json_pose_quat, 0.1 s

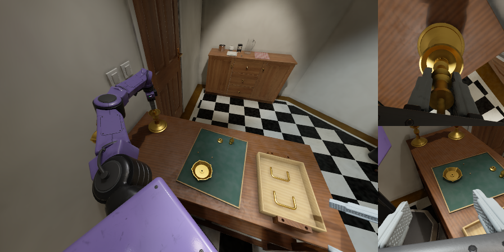R 373 -141 370, -13 83 -55, 97 21 9, 94. L 391 747 201, 0 0 -100, 33 94 0, 29. Base. Head 48 46. Camera 104 59 734, 47 51 -72, 74 -67 0
{"right": {"position": [0.373, -0.141, 0.370], "rotation": [0.346, -0.537, -0.696, -0.328], "gripper": 0.094}, "left": {"position": [0.391, 0.747, 0.201], "rotation": [0.001, 0.166, 0.986, 0.000], "gripper": 0.029}, "base": [0.000, 0.000, 0.000], "head": [0.833, 0.807]}

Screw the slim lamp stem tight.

{"left": {"rotation": [0.001, 0.435, 0.900, 0.000], "gripper": 0.000}}
